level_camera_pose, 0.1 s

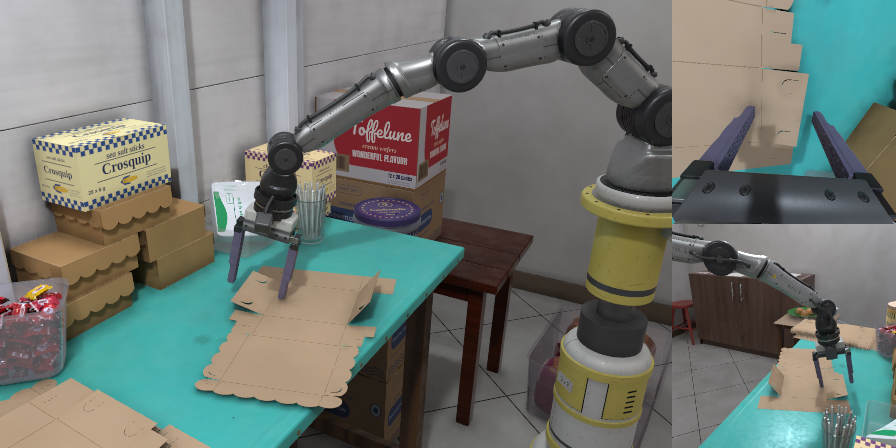R -130 482 923, -22 97 4, -95 -23 20, 80. Camera 510, 0 37 93, 100 -1 0
R467620481478597504405477520080

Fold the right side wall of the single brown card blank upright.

R468622481492600502402492519080
